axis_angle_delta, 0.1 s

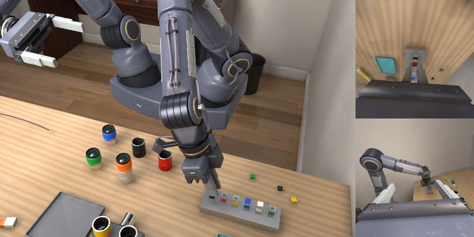R 460 -65 354, -14 99 -7, 97 12 -23, 110. L 468 304 67, -4 38 -92, -100 -10 0, 12. Camera 933 425 662, -70 -33 -63, -42 91 0

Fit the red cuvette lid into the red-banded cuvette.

right rotation: -0.40 -0.92 -0.05 0.1
left position: 0.0 0.0 0.0; gripper: 1.0
